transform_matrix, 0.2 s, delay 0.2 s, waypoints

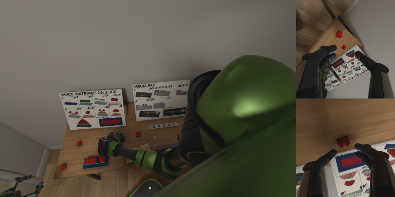R 516 -144 902, 60 -19 -78, 52 83 20, 44, tips 0 -31 146, 12 30 147, -12 31 147. L 524 310 1045, 49 -42 -77, 87 19 45, 45, tips 0 32 145, 12 -30 147, -12 -31 147. Base. Camera 88 -50 1815, 45 -42 -79, -68 -74 0
right matrix: -0.603 0.525 0.601 0.516 0.530 0.826 -0.190 -0.144 -0.596 0.204 -0.777 0.902; gripper: 0.044; thumb: 0.000 -0.031 0.146; index: 0.012 0.030 0.147; middle: -0.012 0.031 0.147
left matrix: 0.047 0.871 0.489 0.524 0.890 0.186 -0.417 0.310 -0.454 0.454 -0.766 1.045; gripper: 0.045; thumb: 0.000 0.032 0.145; index: 0.012 -0.030 0.147; middle: -0.012 -0.031 0.147
base: 0.000 0.000 0.000

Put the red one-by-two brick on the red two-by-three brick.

right matrix: -0.604 0.525 0.600 0.516 0.530 0.826 -0.190 -0.143 -0.595 0.204 -0.777 0.887; middle: -0.012 0.030 0.147
